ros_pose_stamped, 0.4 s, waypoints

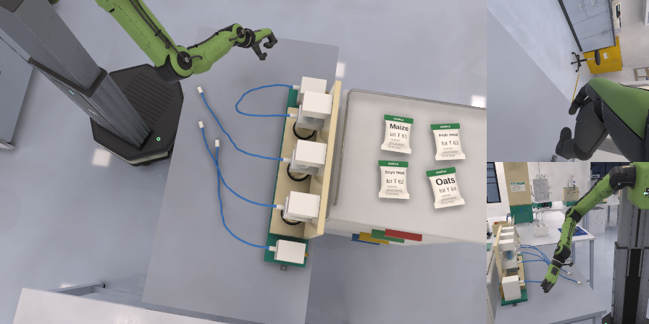R 332 -568 116, -4 -60 -80, 99 7 -10, 14, tips 17 26 107, 17 67 108, 6 43 74, -10 40 66. Base. Camera -357 -874 1533, 19 12 -97, 51 -86 -1
pose: {position: {x: 0.3321, y: -0.5676, z: 0.1156}, orientation: {x: 0.635, y: 0.704, z: -0.249, w: 0.199}}
gripper: {position: 0.0141}
thumb: {thumb_x: 0.0173, thumb_y: 0.0262, thumb_z: 0.1065}
index: {index_x: 0.0174, index_y: 0.0675, index_z: 0.1075}
middle: {middle_x: 0.0063, middle_y: 0.0432, middle_z: 0.0740}
ring: {ring_x: -0.0100, ring_y: 0.0402, ring_z: 0.0659}
base: {forward: 0.0000, left: 0.0000, turn_left: 0.000}

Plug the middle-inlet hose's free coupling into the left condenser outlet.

pose: {position: {x: 0.2552, y: -0.5221, z: 0.0634}, orientation: {x: 0.730, y: 0.672, z: -0.070, w: 0.105}}
gripper: {position: 0.0143}
thumb: {thumb_x: 0.0176, thumb_y: 0.0261, thumb_z: 0.1060}
index: {index_x: 0.0174, index_y: 0.0674, index_z: 0.1075}
middle: {middle_x: 0.0064, middle_y: 0.0435, middle_z: 0.0734}
ring: {ring_x: -0.0100, ring_y: 0.0402, ring_z: 0.0660}
